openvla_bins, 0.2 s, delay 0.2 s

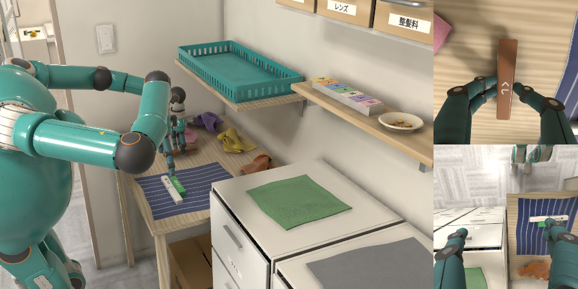R -155 44 1342, 3 90 44, -39 -39 83, 126, tips 0 -75 146, 12 74 147, -12 74 147. L -151 19 1886, 3 90 43, 37 39 -84, 24, tips 0 20 144, 12 -21 146, -12 -21 146. Base. Camera 868, -3 -90 -43

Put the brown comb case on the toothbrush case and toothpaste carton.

128 128 128 128 128 128 255 128 128 128 128 128 128 128 128 128 127 125 122 127 117 124 19 128 128 128 128 128 128 128 128 128 128 128 128
